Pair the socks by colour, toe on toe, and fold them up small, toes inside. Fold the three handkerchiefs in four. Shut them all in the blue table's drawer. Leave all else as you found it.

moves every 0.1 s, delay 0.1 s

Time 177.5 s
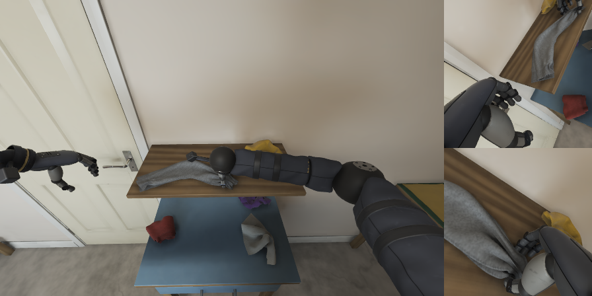C539 R504627363501600501524499597044t515515624i521572625m504576625r487581622l472571609e576575313 L391605341505600507444509417055t515488624i521418625m504418625r487417622l473416609e376599252 E500538

Ri500495500m500495500r500495500l500495500
Rt500505500i500495500m500495500r500495500l500495500
Rt500505500i500495500m500495500r500494500l500494500
Rt500505500i500495500m500495500r500494500l500494500
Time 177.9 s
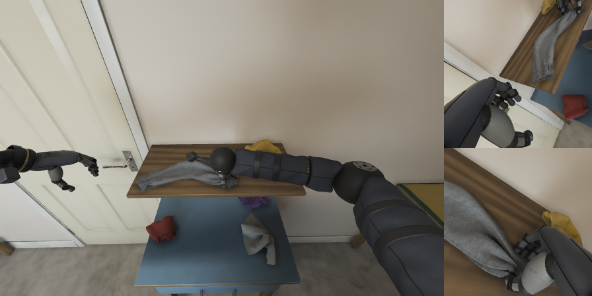C538 R504627363501600501524499597033t515519624i521565625m504569625r487574622l472563609e576575313 L391605341505600507444509417055t515488624i521418625m504418625r487417622l473416609e376599252 E500538

Rt500505500i500495500m500495500r500494500l500494500
Rt500506500i500495500m500495500r500494500l501494500
Rt500506500i500494500m500495500r500494500l501494500
Rt501507500i500494500m500495500r500494500l500494500
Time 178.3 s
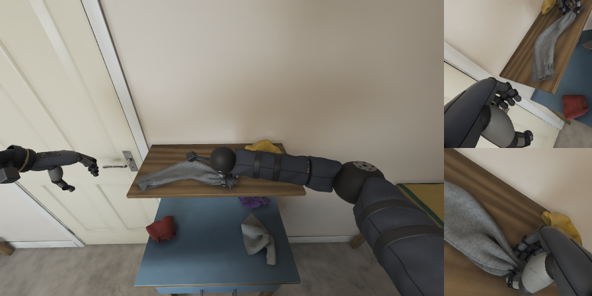C538 R504627363501600501524499597025t514522625i521560626m504563625r487567622l472557609e576575313 L391605341505600507444509417055t515488624i521418625m504418625r487417622l473416609e376599252 E500538

Rt501507500i500494500m500495500r500494500l500494500
Rt500508500i500494500m499495500r500494500l500495500
Rt500508499i500493499m499495500r500494500
Rt500508499i500493498m500495500r500494500
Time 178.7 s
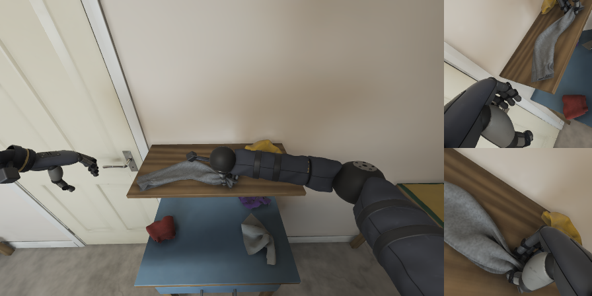C538 R504627363501600501524499597012t515528625i521553626m504557625r487560622l472550610e576575313 L391605341505600507444509417055t515488624i521418625m504418625r487417622l473416609e376599252 E500538

Rt500508499i500494498m500495500r500494500
Rm500495500r500494499
Rt501508499m500494499r500494499
Rt501503499m500494499r500494500
